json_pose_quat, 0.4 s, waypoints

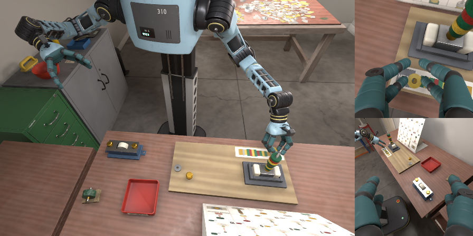R 388 -235 384, 24 80 -55, 92 -37 -12, 112, tips 19 -66 131, 19 66 131, -19 66 131, -19 -66 131. L 289 577 76, 49 24 -84, 44 -90 0, 12, tips 19 15 130, 19 -13 130, -19 -18 131, -19 20 131. Base. Camera 784 346 775, -59 -26 -76, -34 94 -6
{"right": {"position": [0.388, -0.235, 0.384], "rotation": [0.308, -0.746, -0.470, -0.358], "gripper": 0.112, "thumb": [0.019, -0.066, 0.131], "index": [0.019, 0.066, 0.131], "middle": [-0.019, 0.066, 0.131], "ring": [-0.019, -0.066, 0.131]}, "left": {"position": [0.289, 0.577, 0.076], "rotation": [0.065, -0.934, -0.214, -0.278], "gripper": 0.012, "thumb": [0.019, 0.015, 0.130], "index": [0.019, -0.013, 0.130], "middle": [-0.019, -0.018, 0.131], "ring": [-0.019, 0.020, 0.131]}, "base": [0.000, 0.000, 0.000]}

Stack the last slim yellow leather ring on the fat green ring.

{"left": {"position": [0.316, 0.558, 0.184], "rotation": [0.044, -0.948, -0.141, -0.281], "gripper": 0.018, "thumb": [0.019, 0.018, 0.131], "index": [0.019, -0.018, 0.131], "ring": [-0.019, 0.016, 0.131]}}
